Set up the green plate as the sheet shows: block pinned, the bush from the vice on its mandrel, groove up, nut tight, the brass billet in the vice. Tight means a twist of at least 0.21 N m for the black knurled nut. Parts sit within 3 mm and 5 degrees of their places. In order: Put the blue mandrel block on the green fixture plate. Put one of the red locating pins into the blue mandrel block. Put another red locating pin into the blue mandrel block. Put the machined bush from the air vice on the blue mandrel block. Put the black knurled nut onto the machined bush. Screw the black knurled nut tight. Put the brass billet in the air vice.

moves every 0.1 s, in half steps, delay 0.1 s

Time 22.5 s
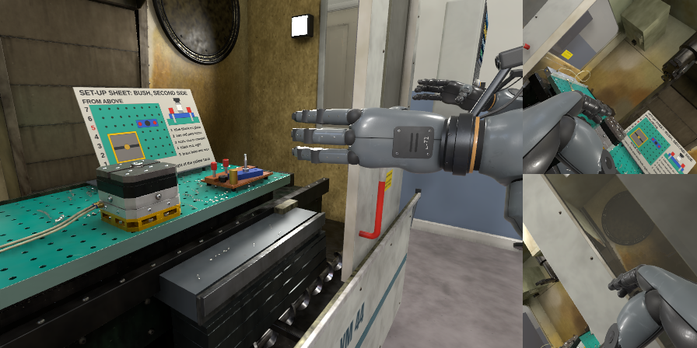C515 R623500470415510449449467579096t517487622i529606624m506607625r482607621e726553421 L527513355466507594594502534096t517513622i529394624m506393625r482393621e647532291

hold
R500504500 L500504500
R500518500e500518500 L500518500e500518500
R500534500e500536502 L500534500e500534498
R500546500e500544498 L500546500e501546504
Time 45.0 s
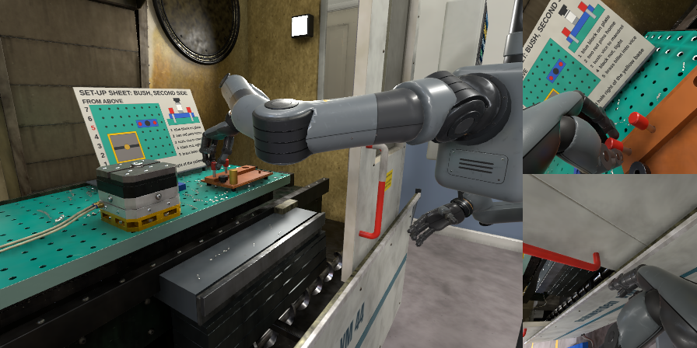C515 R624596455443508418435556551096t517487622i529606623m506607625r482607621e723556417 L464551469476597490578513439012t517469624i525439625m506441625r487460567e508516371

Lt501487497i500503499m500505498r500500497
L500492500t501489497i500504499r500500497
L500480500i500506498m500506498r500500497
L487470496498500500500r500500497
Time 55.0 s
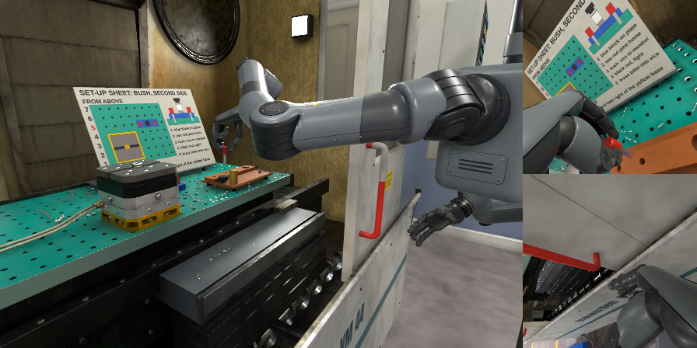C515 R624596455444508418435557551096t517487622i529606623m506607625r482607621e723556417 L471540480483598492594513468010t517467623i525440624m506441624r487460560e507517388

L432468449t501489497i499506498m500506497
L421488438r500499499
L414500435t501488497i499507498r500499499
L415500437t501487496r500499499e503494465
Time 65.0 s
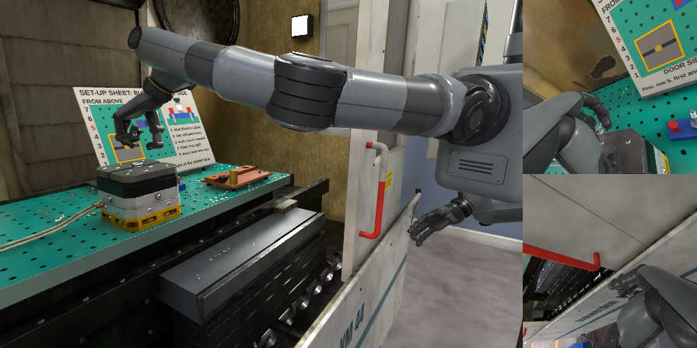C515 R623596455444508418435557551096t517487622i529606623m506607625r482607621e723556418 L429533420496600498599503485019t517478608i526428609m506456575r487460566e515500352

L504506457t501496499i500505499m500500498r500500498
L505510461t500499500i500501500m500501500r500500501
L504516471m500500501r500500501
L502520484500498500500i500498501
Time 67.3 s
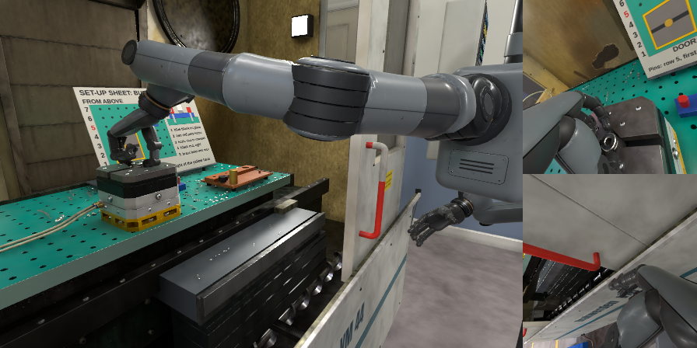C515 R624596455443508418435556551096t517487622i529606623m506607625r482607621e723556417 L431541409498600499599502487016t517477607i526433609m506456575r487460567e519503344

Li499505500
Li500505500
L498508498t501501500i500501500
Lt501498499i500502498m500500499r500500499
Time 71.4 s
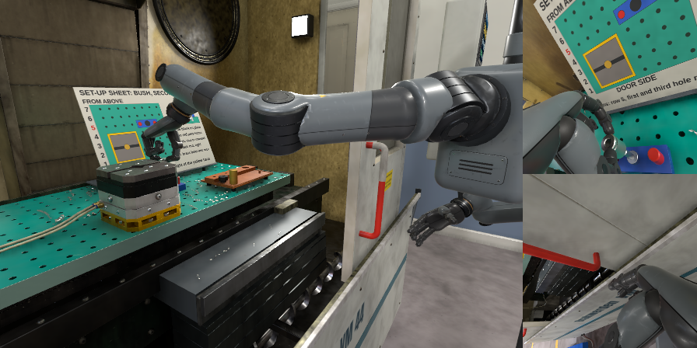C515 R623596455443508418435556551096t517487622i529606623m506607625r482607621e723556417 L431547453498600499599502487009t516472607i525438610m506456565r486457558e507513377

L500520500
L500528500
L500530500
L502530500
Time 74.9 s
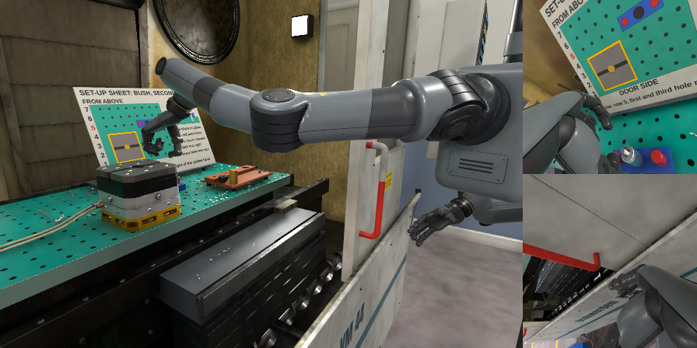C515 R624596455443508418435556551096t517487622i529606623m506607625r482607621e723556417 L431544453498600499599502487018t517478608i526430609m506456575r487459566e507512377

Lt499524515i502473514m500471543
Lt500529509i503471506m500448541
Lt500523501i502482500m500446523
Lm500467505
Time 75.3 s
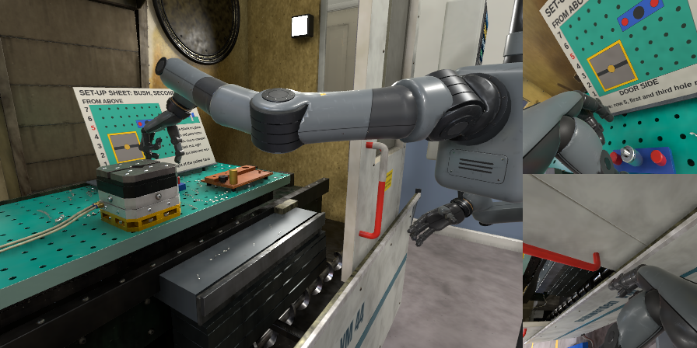C515 R623596455443508418435556551096t517487622i529606623m506607625r482607621e723556417 L431544453498600499599502487069t516501623i528402625m506429619r487459566e507512377

Lt500505499i500498500m500484500
Lm500494500
hold
hold
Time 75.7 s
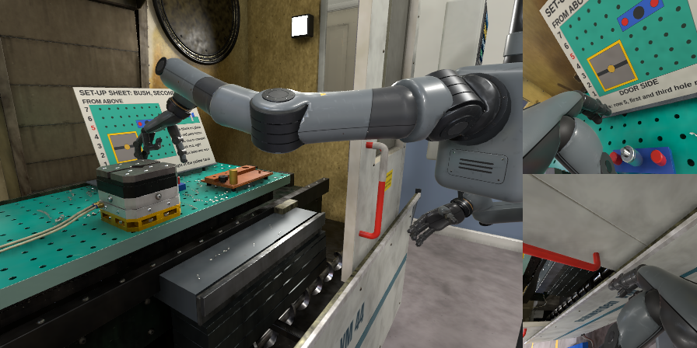C515 R623596455443508418435556551096t517487622i529606623m506607625r482607621e723556417 L431544453498600499599502487096t517513622i529394623m506393625r487459566e507512377

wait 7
L500498500500494500500t500489502i500504501m500504500
L502496502500488500500t500483502i499509501m500510500
L513494504500482500500t500483501i499512501m500512500
L523494507500476500500t500488500i499512500m500512500
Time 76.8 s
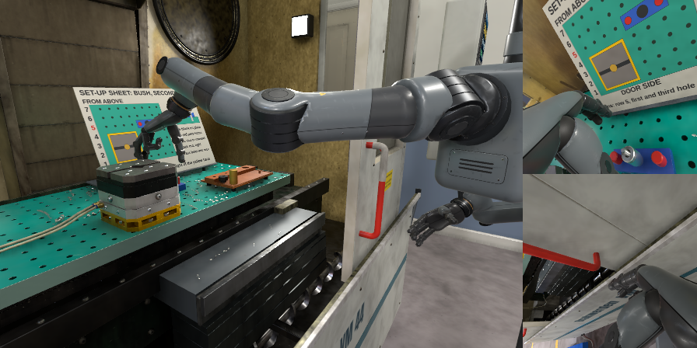C515 R623596455444508418435556551096t517487622i529606623m506607625r482607621e723556417 L431543453498600499600502492088t517503623i529399625m506398625r487459566e507511378

L536496511498470500500t500488500i499511500m500512500
L549498516498466500500t500489500i499511500m500512500e499506520
L549498516500464500500t500490500i499512500m500512500
L547500516500464500500t500495500i499511500m500512500
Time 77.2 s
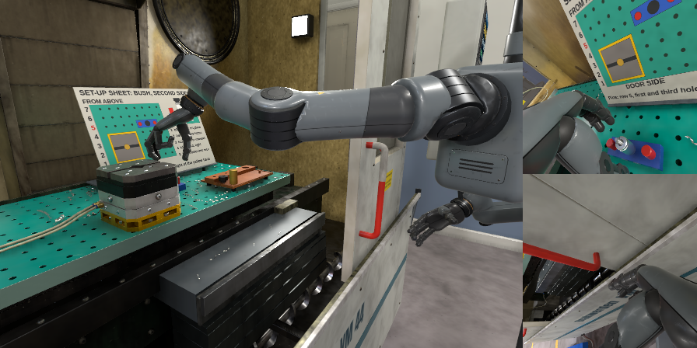C515 R623596455443508418435556551096t517487622i529606623m506607625r482607621e723556418 L439543455497600499599503513056t517487624i527415625m506414625r487459566e506511381

L544500514498464500500i500505500m500505500e498490531
L544502514498464498500t500498500i500505500m500505500e498480531
L544500514500464498500t500501500i500501500m500501500e499478535
L544500514500464500500t500497499i500503499m500503499r500500499e500488532
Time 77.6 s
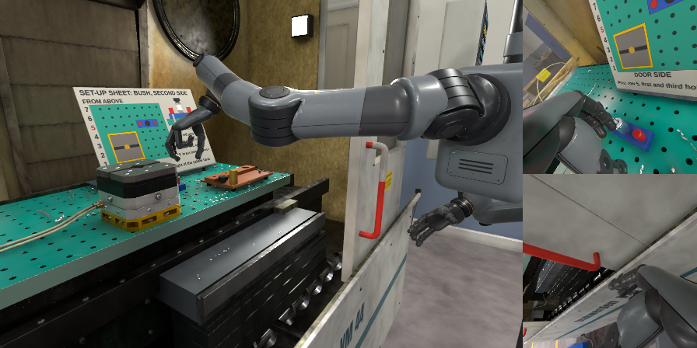C515 R623596455444508418435556551096t517487622i529606623m506607625r482607621e723556417 L448543458497600498592503540040t517482624i526425625m506424625r487459566e506510387

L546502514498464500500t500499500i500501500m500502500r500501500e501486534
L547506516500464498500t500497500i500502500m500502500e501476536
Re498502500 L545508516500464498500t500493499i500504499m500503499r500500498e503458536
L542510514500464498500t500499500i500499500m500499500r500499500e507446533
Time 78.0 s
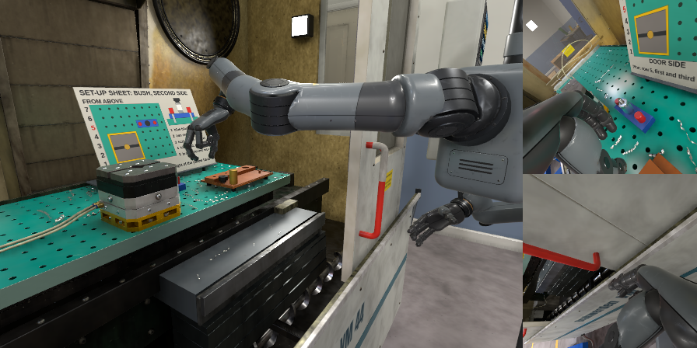C515 R623596455443508418435556551096t517487622i529606623m506607625r482607621e723556417 L458543462497600497577504563036t517480623i526427625m506427624r487460566e506506394

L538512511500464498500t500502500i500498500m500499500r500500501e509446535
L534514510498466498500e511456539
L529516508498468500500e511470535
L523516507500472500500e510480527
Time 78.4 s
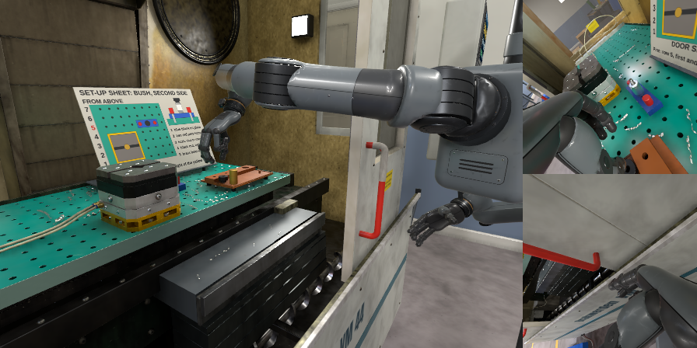C515 R624596455443508418435556551096t517487622i529606623m506607625r482607621e722556417 L467546464498600496558504581035t517479623i526427624m506427624r487460567e508495402

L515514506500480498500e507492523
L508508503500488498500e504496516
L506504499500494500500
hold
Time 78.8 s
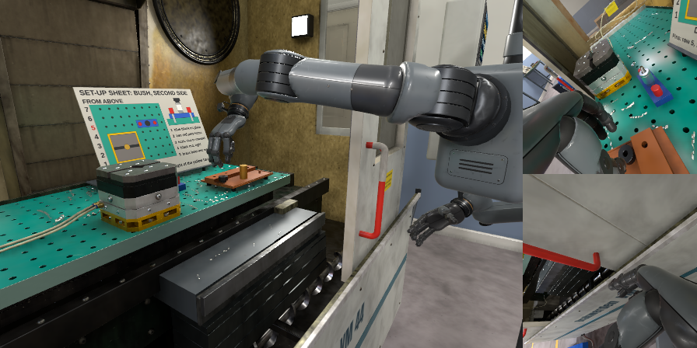C515 R624596455443508418435557551096t517487622i529606623m506607625r482607621e722556417 L470548465499600496544505590036t517479623i526427624m506427624r487460567e509492407

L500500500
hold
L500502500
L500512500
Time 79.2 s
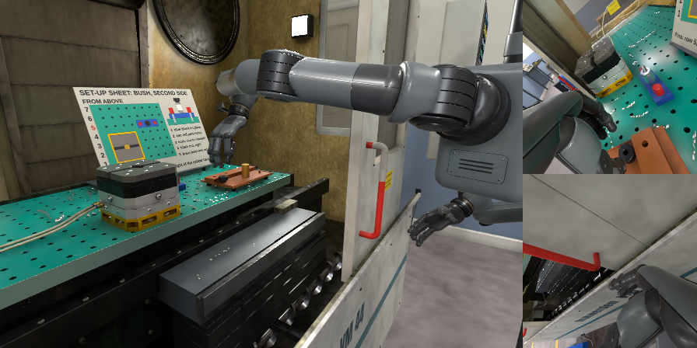C515 R624596455444508418435556551096t517487622i529606623m506607625r482607621e722556417 L471549465498600496543505590036t517479623i526427624m506427624r487460567e509492407

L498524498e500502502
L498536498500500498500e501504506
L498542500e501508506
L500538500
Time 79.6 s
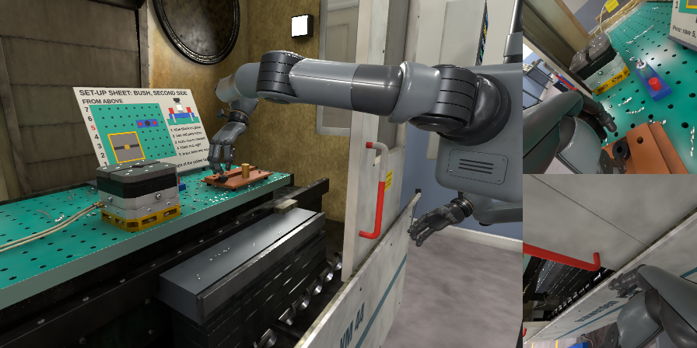C515 R623596455443508418435556551096t517487622i529606623m506607625r482607621e722556417 L470555465499600495543505590036t517479623i526427624m506427624r487460567e510493408

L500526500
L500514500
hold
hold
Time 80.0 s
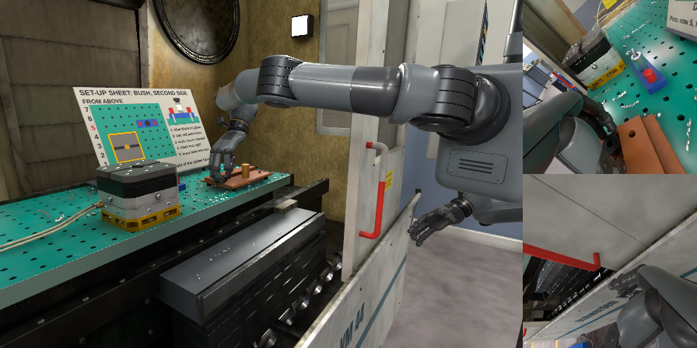C515 R624596455443508418435556551096t517487622i529606623m506607625r482607621e722556417 L470559465499600496543504590036t517479623i526427624m506427624r487460567e510495408

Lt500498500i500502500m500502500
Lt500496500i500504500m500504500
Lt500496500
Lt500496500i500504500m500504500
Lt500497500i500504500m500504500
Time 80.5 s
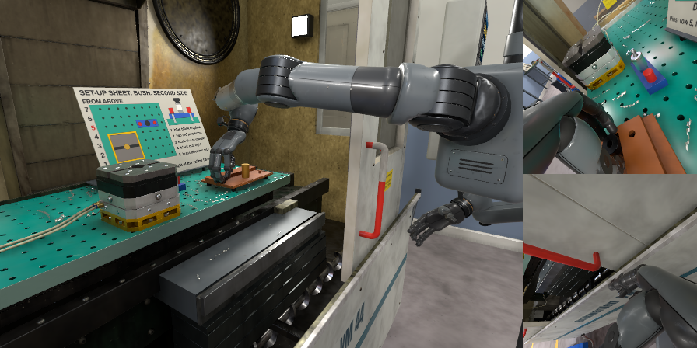C515 R624596455443508418435556551096t517487622i529606623m506607625r482607621e722556417 L470559465499600496543504590029t517476623i526430624m506431624r487460567e509495408

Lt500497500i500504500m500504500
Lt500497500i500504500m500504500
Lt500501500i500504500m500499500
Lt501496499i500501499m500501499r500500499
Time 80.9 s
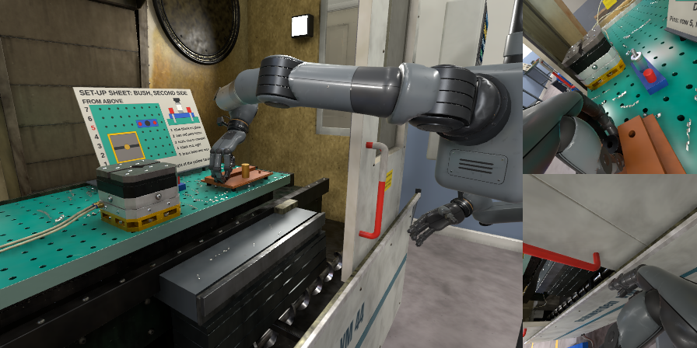C515 R624596455443508418435556551096t517487622i529606623m506607625r482607621e722556417 L470559465499600496543504590023t517474623i525434624m506434624r487460567e509495408

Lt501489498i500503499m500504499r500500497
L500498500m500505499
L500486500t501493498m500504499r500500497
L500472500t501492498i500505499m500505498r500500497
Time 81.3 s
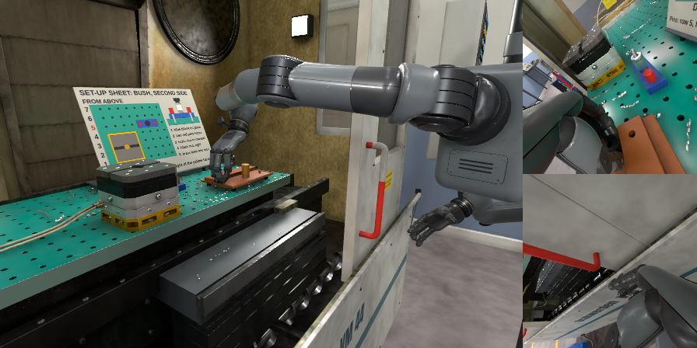C515 R623596455443508418435557551096t517487622i529606623m506607625r482607621e722556417 L470559465499600495543504590021t517472623i525434624m506434625r487460564e510495408

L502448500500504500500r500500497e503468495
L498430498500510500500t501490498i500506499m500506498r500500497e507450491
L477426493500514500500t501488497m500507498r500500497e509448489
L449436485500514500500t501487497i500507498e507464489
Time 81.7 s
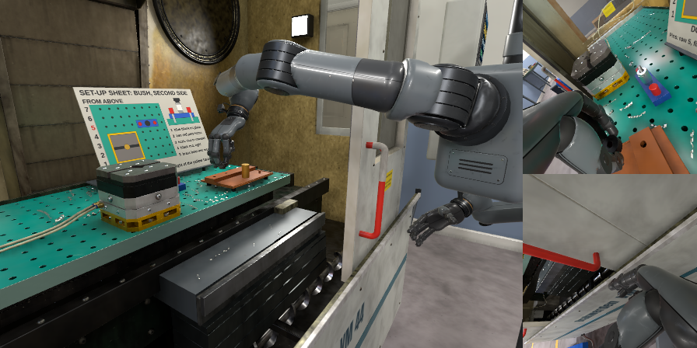C515 R623596455444508418435557551096t517487622i529606623m506607625r482607621e722556417 L469547465499600496548504588021t517472623i525435625m506435624r487460560e510488407

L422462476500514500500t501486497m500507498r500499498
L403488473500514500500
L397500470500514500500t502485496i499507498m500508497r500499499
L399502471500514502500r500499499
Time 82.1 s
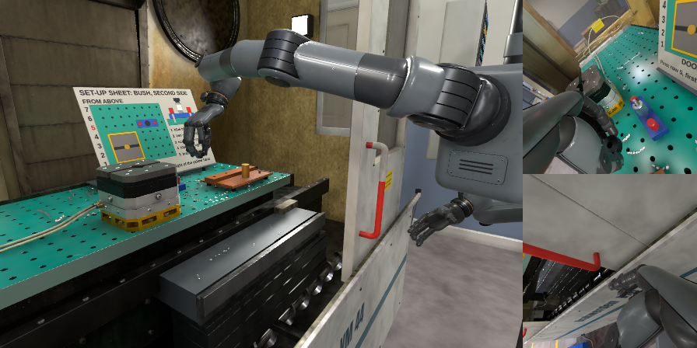C515 R623596455443508418435556551096t517487622i529606623m506607625r482607621e723556417 L452540460499600496557504582020t516472623i525435624m506435625r487459558e511484406

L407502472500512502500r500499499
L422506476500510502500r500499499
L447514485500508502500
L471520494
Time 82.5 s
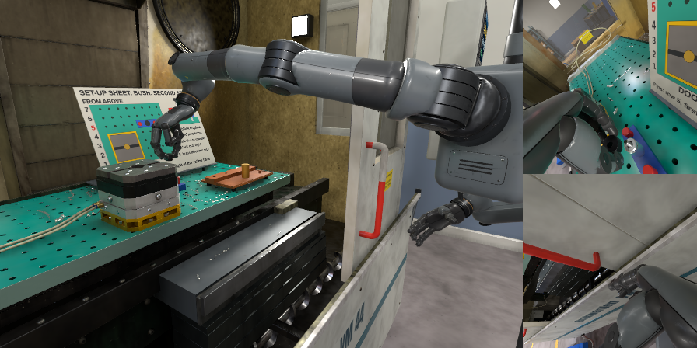C515 R623596455443508418435556551096t517487622i529606623m506607625r482607621e723556417 L433541454499600496563504577020t516472623i525435624m506435624r487458557e511488410

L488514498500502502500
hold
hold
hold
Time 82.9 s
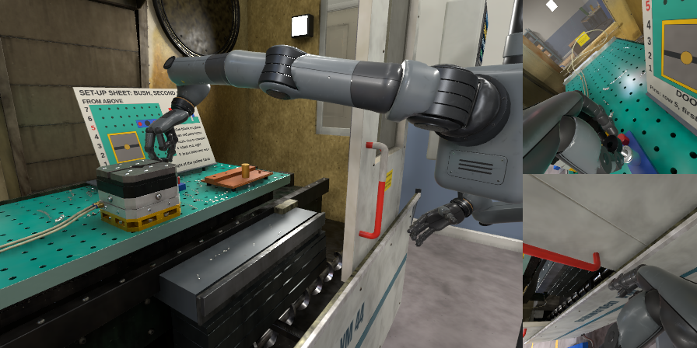C515 R623596455443508418435557551096t517487622i529606623m506607625r482607621e723556417 L431543454499600496565504576020t516472623i525435624m506435624r486458556e511490412

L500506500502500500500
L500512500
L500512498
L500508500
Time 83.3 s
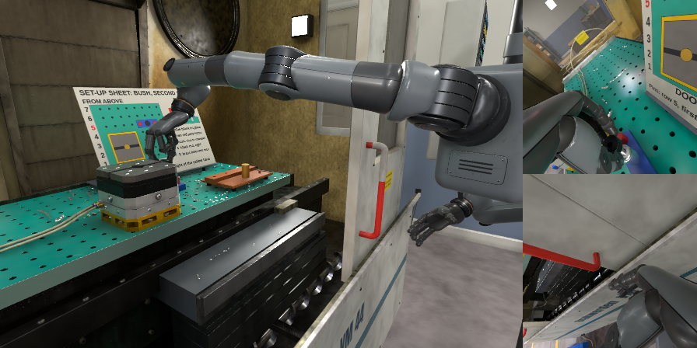C515 R623596455443508418435557551096t517487622i529606623m506607625r482607621e723556417 L431545453499600496565504576020t516472623i525435624m506435624r486458556e511491411

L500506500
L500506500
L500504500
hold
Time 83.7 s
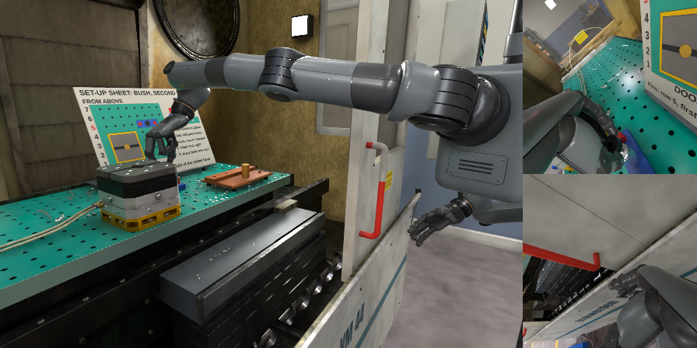C515 R624596455443508418435556551096t517487622i529606623m506607625r482607621e723556417 L431546453499600496565504576020t516472623i525435624m506435624r486458556e511492411

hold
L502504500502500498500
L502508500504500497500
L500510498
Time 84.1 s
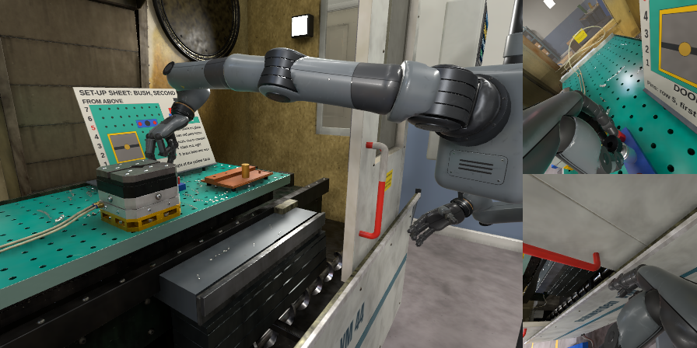C515 R624596455443508418435556551096t517487622i529606623m506607625r482607621e723556417 L431547453499600497565502576020t516472623i525435624m506435624r486458556e511492411

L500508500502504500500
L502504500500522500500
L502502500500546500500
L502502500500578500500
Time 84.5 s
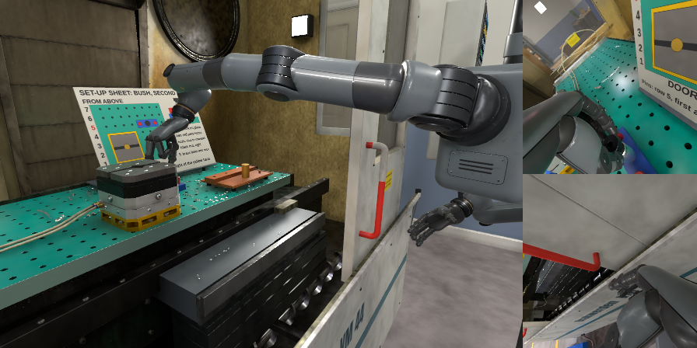C515 R624596455444508418435556551096t517487622i529606623m506607625r482607621e723556417 L431548453499600498573502568020t517472623i525435624m506436624r486458556e510491407

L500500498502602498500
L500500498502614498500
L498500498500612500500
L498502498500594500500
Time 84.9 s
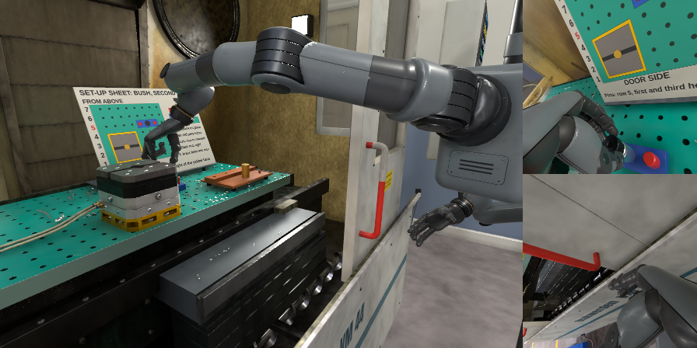C515 R624596455444508418435556551096t517487622i529606623m506607625r482607621e723556417 L431549453500600498600500499020t517472623i525435624m506436624r486458556e508488385

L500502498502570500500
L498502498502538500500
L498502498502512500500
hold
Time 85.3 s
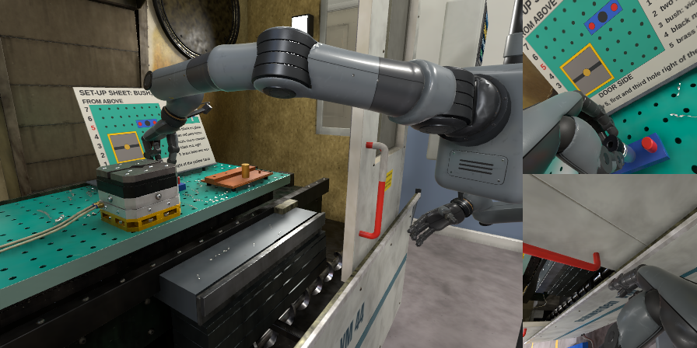C515 R624596455443508418435556551096t517487622i529606623m506607625r482607621e723556417 L431549453500600498591500458020t517472623i525435624m506436624r486458556e509490375

L498502500500500500500
Lt501489497i500505499m500505498
Lt500496499i500502499m500502499
Lt500501500i500499500m500499500
Lt500501500i500498500m500499500
Lt500501500i500498500m500498500
Lt500501500i500498500m500498500
Lt500501500m500498500
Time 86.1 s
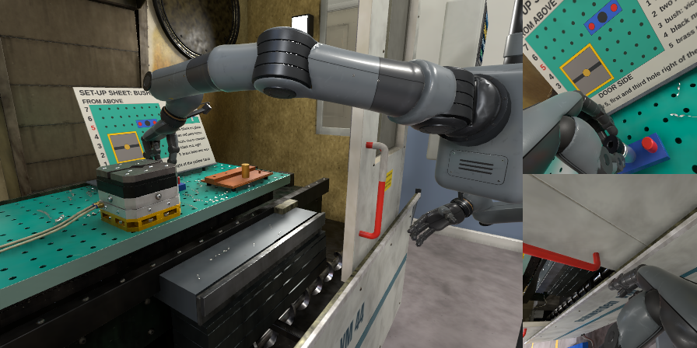C515 R624596455443508418435556551096t517487622i529606623m506607625r482607621e723556417 L431549453500600498590500457025t517475624i525433624m506434624r486458556e509490375

hold
L500500500500498500500t500501500
L500498500500486500500
L500494500500466500500
L500494502500436500500m500499500r500501502e497482539
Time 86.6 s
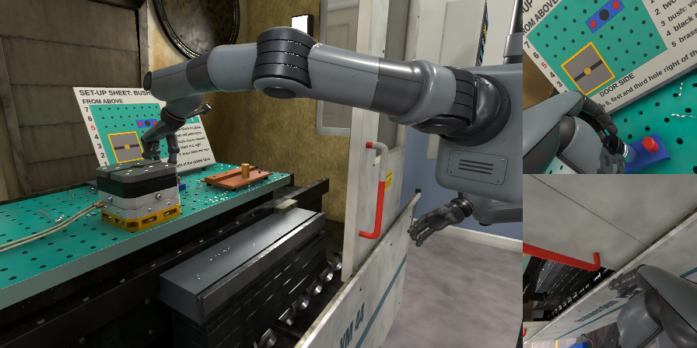C515 R623596455444508418435556551096t517487622i529606623m506607625r482607621e723556417 L431549453500600498592500462027t517476624i525432624m506432624r486458556e508490375

L502498502500408500500i500499500r500501505
L503498504500392500500r500502507
L501502504498386500500r500501506
L500502502498396500500r500500505
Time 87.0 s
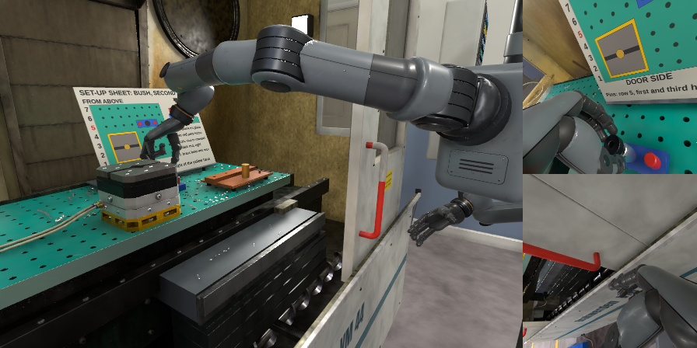C515 R624596455443508418435556551096t517487622i529606623m506607625r482607621e722556417 L431548453500600499597500522028t517476624i525431624m506431624r487459561e508487387

L498502500498412500500t500499500r500500503
L500500498498444500500
hold
L502500498498496500500
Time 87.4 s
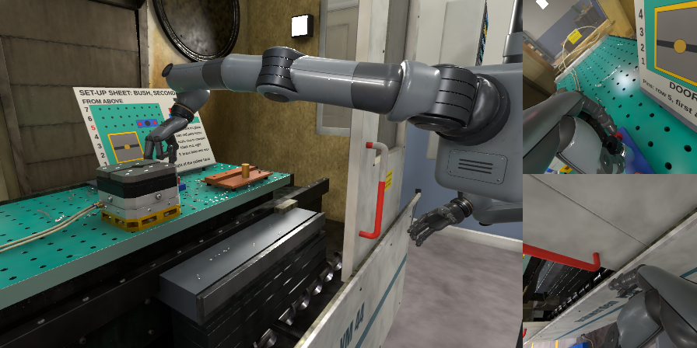C515 R623596455443508418435557551096t517487622i529606623m506607625r482607621e722556417 L431548454500600499566501576027t517475624i526431624m506431624r487460566e510492409

L500500498
hold
Lt500498500m500501500
Lt500496500i500504500m500504500
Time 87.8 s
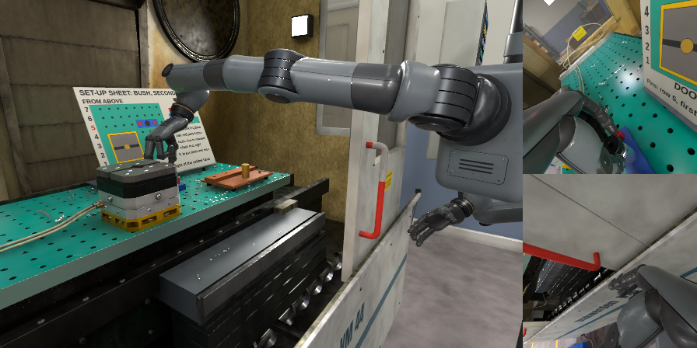C515 R624596455443508418435556551096t517487622i529606623m506607625r482607621e722556417 L431548453500600498564501577027t517475624i526431624m506431624r487460566e511492410

L500500500500502500500
Lt499500500i500501500m500500501
L500500498500504500500t500495499m500501500
L502500500500520500500t501488497i500503499m500504498r500500497
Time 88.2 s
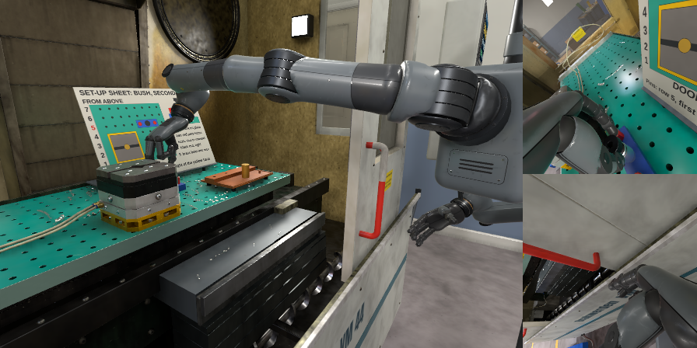C515 R624596455443508418435556551096t517487622i529606623m506607625r482607621e722556417 L431548453500600498565502576023t517474624i525434624m506434625r487460566e510492410

L502498500500538500500t501484495i500506498m500506497
L500498498500568500500r500500497
L497496496502598500500i499507498m500508497r500500497
L499496496502612498500r500500497
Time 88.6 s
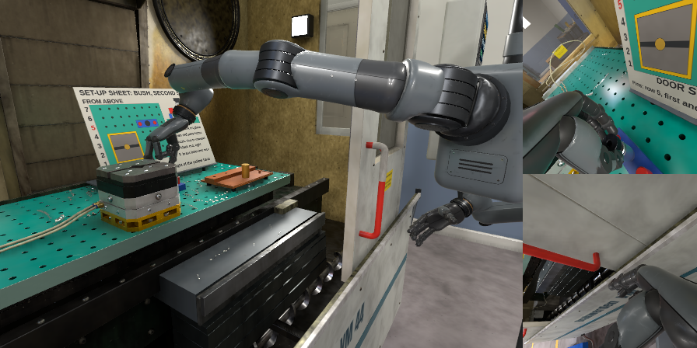C515 R623596455443508418435557551096t517487622i529606623m506607625r482607621e722556417 L431549454500600498584501554019t518470623i525434624m506434624r487460563e508489398

L499496496502614500500m500507498r500500497
L498498498502600502500r500500497
L498498498502576502500
L498498498502544500500
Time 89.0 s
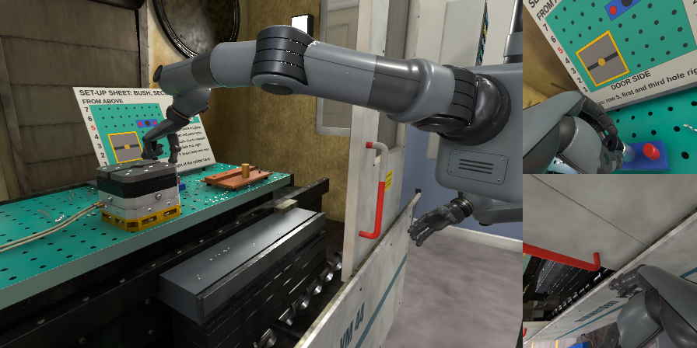C515 R623596455444508418435556551096t517487622i529606623m506607625r482607621e722556417 L431549453500600498597500476019t518470623i525434624m506435624r487460559e508489378

L498498498502518500500r500499499
hold
hold
L498498498500484500500t500488497i500505499m500506498r500499499
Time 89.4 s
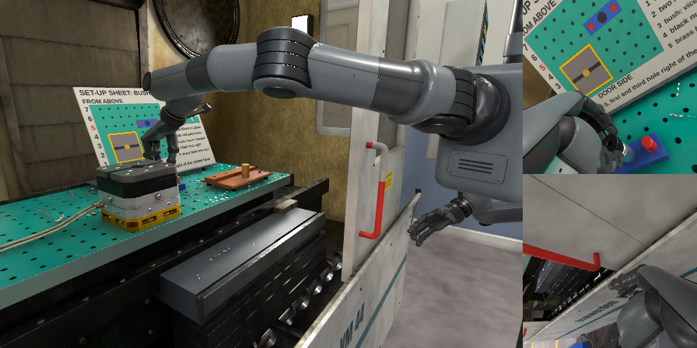C515 R623596455443508418435557551096t517487622i529606623m506607625r482607621e722556417 L431549453500600498590499457019t518470623i525434624m506435624r487459558e509490374

L498498498500464500500t500495499i500502500m500502499
L500498500500434500500t500501500i500499500m500499500r500501500e497484539
L500498502500408500500r500501501
L500498502498394500500t500501500i500498500m500499500
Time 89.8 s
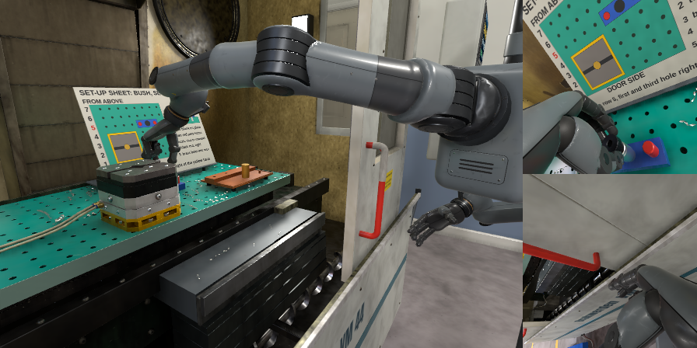C515 R624596455443508418435556551096t517487622i529606623m506607625r482607621e722556417 L431549453500600499599499483021t517472623i525434624m506434624r487458557e508488378

L500500502498388500500m500499500
L501502504498396500500
L499504504498412500500i500501500
L500504502498444500500t501498499i500502500
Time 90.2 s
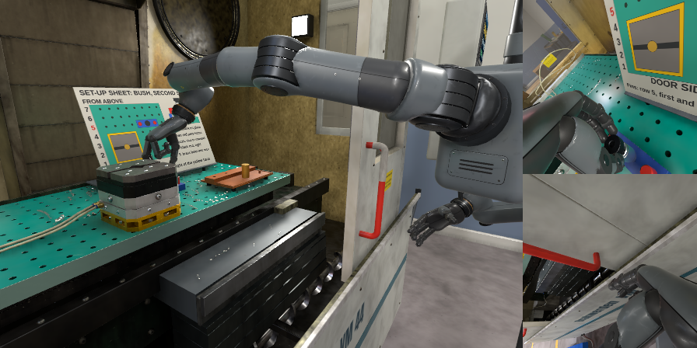C515 R624596455443508418435556551096t517487622i529606623m506607625r482607621e723556417 L431548453500600499581501558025t517474623i525432624m506433624r487459558e508489399

L502502500498478498500
hold
Lt501499500
Lt500502501m500501500r500501507
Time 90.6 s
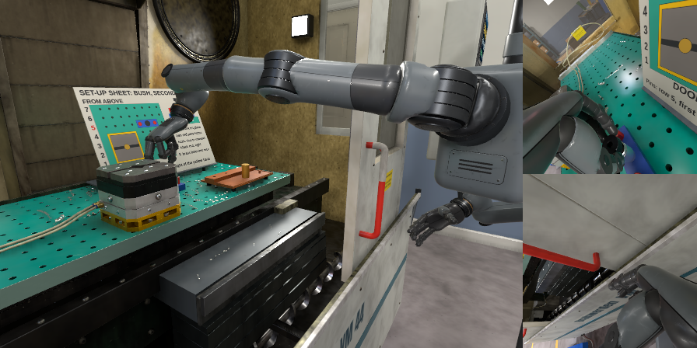C515 R623596455443508418435557551096t517487622i529606623m506607625r482607621e723556417 L431548453500600498564501577024t517473623i525434624m506432624r487459558e511493411

Lt499500500r500501509
L502500500500502502500t500494499i500502500m500503499r500500505
Lt500491498i500504499m500504498r500499498
L502498498500504500500t500495499i500503499m500502499r500500497
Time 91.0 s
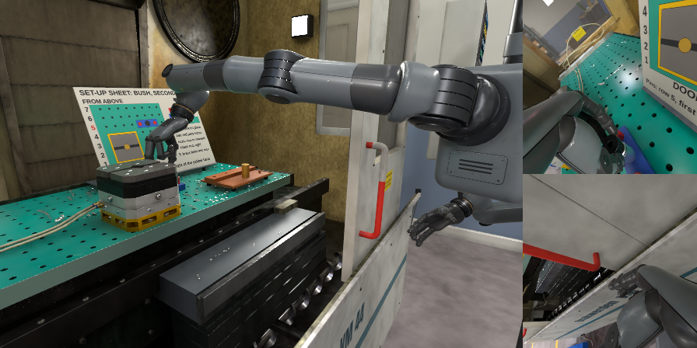C515 R623596455443508418435557551096t517487622i529606623m506607625r482607621e723556417 L431548453500600498565502576023t517473623i525434624m506434624r487460565e510492410

L502498498500520500500t500494499i500504499m500503499r500500497
L502498500500538500500t500492498r500500497
L502496498500568500500i500505499m500504499
L500496498500598498500t500491498r500500497
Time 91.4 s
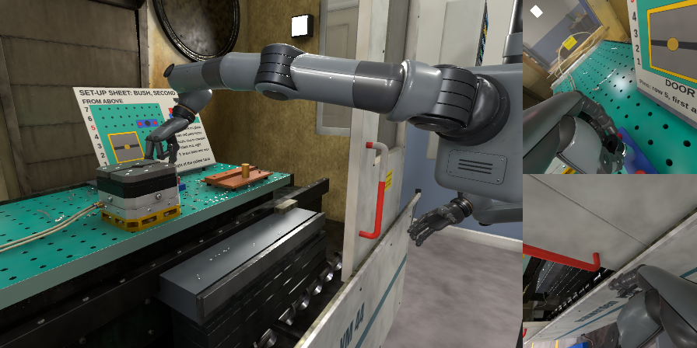C515 R623596455444508418435557551096t517487622i529606623m506607625r482607621e723556417 L431549453499600498575502566021t517472623i525434624m506435624r487460561e509490403

L500496498502614498500t501490498i500506499m500505499
L498496498502616500500t501488497i499507498r500499498
L498498498502598502500t501487496m500505498
L500498498502576502500t500486496i499508498m500506498r500499499
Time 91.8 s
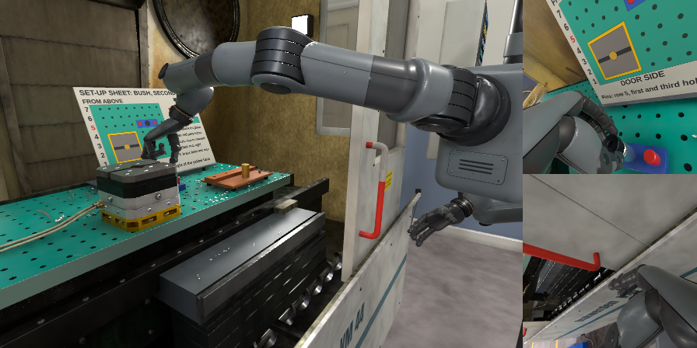C515 R624596455444508418435556551096t517487622i529606623m506607625r482607621e723556417 L431549453500600498600500503020t517471623i525435624m506435624r487459558e508488381

L500498498502546500500r500499499
hold
L498498500
hold
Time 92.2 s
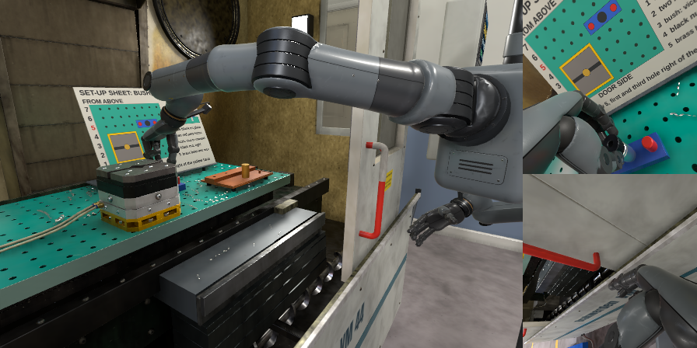C515 R623596455443508418435557551096t517487622i529606623m506607625r482607621e723556417 L431549453500600498590499457019t517471623i525435624m506436624r487458557e509490374

hold
L500498498500484500500t500488497i499507498m500505498
L498498498500464500500t500495499i500503499m500502499e500484518
L500498500500436500500t501500500i500499500m500499500
